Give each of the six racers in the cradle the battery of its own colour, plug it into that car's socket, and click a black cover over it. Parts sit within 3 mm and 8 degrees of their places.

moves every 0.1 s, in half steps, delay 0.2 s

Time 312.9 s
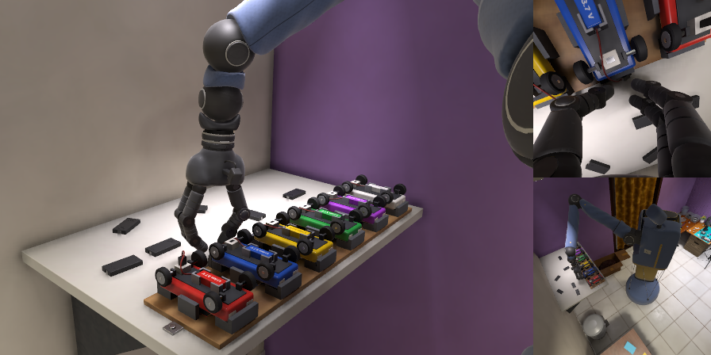C519 R478597448494600493412492453026t500475677i515524678m485523678e572446462

hold
hold
hold
R491504487502492501500t500504500i500496500m500496500
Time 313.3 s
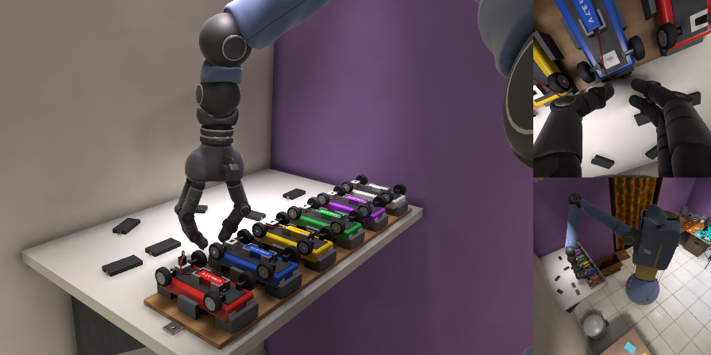C519 R478596448495600494411493454026t500475677i515524678m485523678e572446462

R484514478502486499500t500505500m500495500e464518508
R483520474503484497500i500496500m500496500
R488522478505486497500t500504499i500497499m500497499
R498520485507492496500t500501500i500498500m500499500
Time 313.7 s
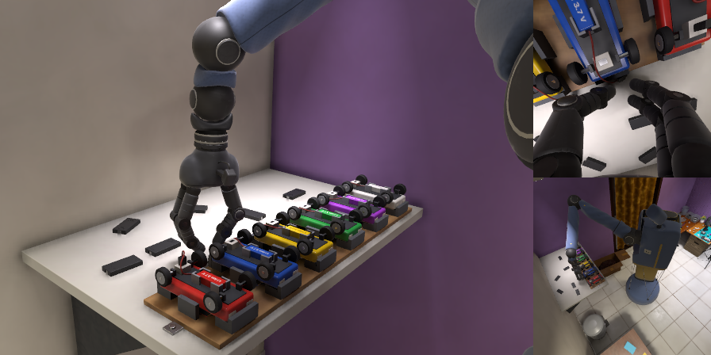C519 R475599445497600495415495447018t500479677i515520678m485519678e566448463

R508516494507498496500
R515508505505502497500t500499501
R519502512
R520498517500502500500
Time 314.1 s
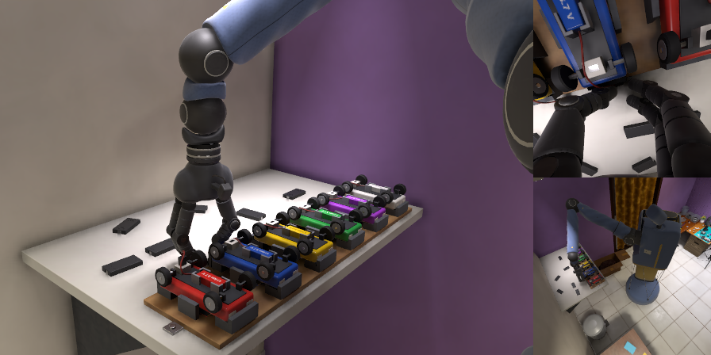C519 R476603444500600500417500445014t500481676i515519678m485518678e561450464

R521498519
R521498519t500497501
R519498518t500496501
R512498510
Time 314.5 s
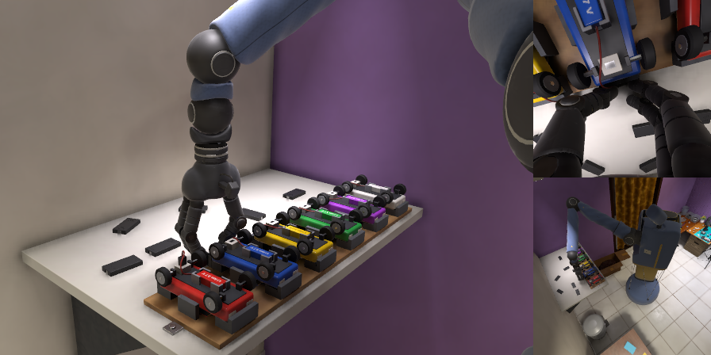C519 R479603448500600500416500445014t500481677i515519678m485518678e564449463

Rt500499500
hold
Rt500501499
hold
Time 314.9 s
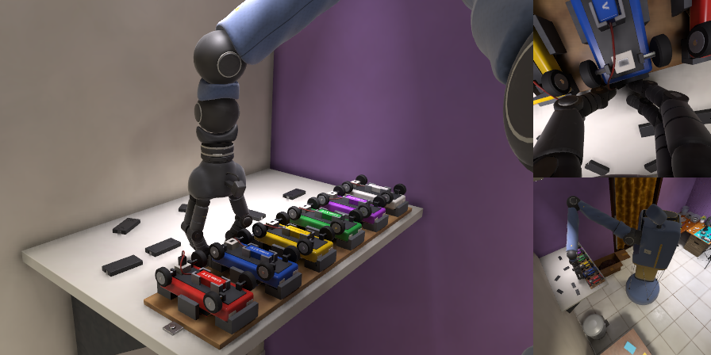C519 R481603449500600500416500445017t500479677i515519678m485518678e565448463

R504498501499504502500t500501500
R504502501495510503500
R504502501495512503500
R504500499
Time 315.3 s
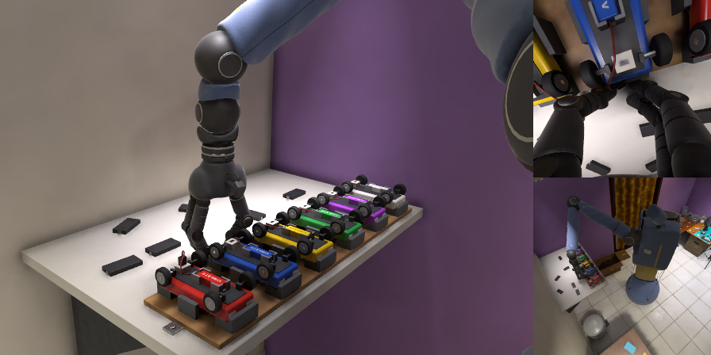C519 R481604450499600498415498448016t500480677i515519678m485518678e567448463

R503500497499502502500
hold
R503498497
Rt500498500
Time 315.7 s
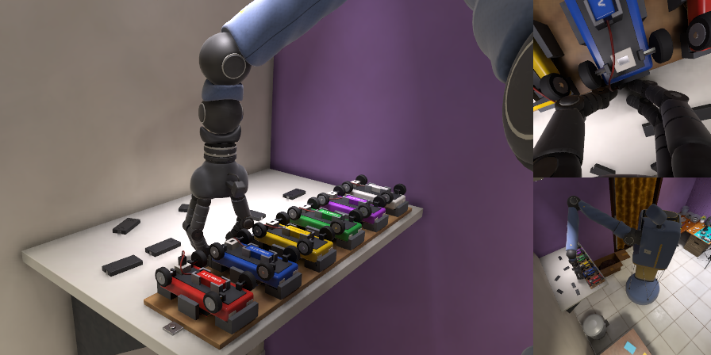C519 R481604450498600497413497451015t500481676i515519678m485518678e568449463

hold
Rt500504500i500495500m500495500
hold
Rm500495500
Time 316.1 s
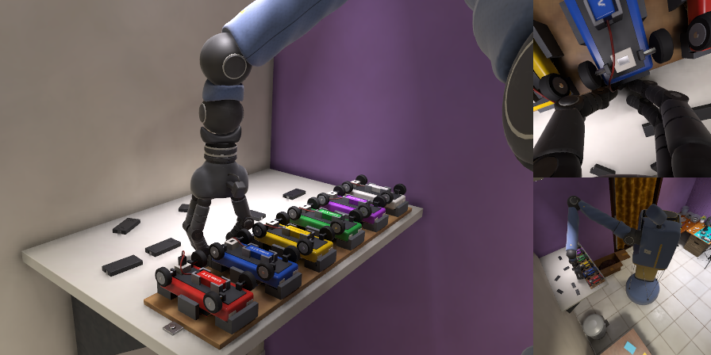C519 R481604450498600497413497451012t500482676i515517678m485517678e568449463

Rt500498500i500501500m500495500
Rm500495500
Ri500500499m500495500
Rt500500501i500498499m500499500
